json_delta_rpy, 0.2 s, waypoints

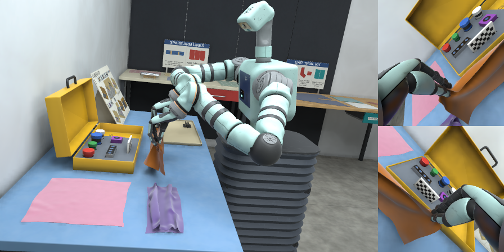R 457 112 137, 6 0 -100, 100 1 6, 0, tips 14 32 105, 19 41 105, 4 40 105. L 456 300 136, 6 -1 -100, -100 -1 -6, 0, tips 11 -32 106, 21 -40 105, 1 -42 107. Base. Camera 453 1308 488, -9 -96 -28, -99 7 11

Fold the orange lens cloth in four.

{"right": {"position": {"x": 15.5, "y": 0.1, "z": 0.3}, "rotation": {"roll": -0.1, "pitch": -0.9, "yaw": 0.0}, "thumb": {"thumb_x": 1.3, "thumb_y": 22.9, "thumb_z": -9.7}, "index": {"index_x": -3.6, "index_y": -15.0, "index_z": -6.7}, "middle": {"middle_x": 0.0, "middle_y": -5.9, "middle_z": -3.2}}, "left": {"position": {"x": 14.4, "y": 0.0, "z": 0.1}, "rotation": {"roll": -0.1, "pitch": -0.9, "yaw": 0.0}, "thumb": {"thumb_x": 3.7, "thumb_y": -23.4, "thumb_z": -7.7}, "index": {"index_x": -4.7, "index_y": 9.7, "index_z": -4.0}, "middle": {"middle_x": 2.5, "middle_y": 9.1, "middle_z": -4.7}}}
